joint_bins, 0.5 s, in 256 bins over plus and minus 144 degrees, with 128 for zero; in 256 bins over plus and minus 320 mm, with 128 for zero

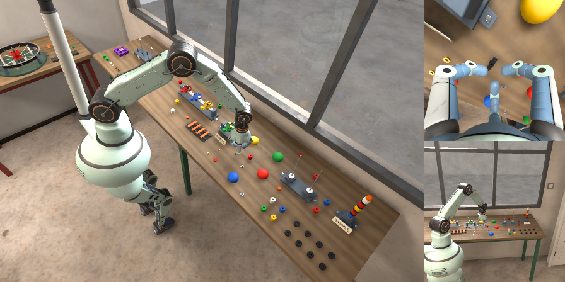R joints 39 48 90 7 37 37, 419 -360 44, 1 0 -100, 15 -99 1, 27, tips 0 -22 132, 19 10 133, -18 11 133. Torso joints 301. Base. Camera -192 -851 1021, 42 49 -76, 76 -65 0

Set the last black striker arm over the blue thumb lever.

128 132 127 128 125 130 49 128 128 128 128 128 128 128 128 128 128 128 128 128
